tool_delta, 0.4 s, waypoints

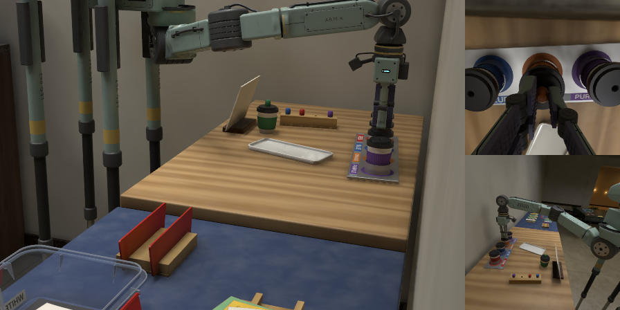R 354 342 1372, 1 100 0, -29 0 -96, 13. Base. Camera 445, 1 30 95, 100 -3 0

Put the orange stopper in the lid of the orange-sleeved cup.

R500500501500500501514 B500499500
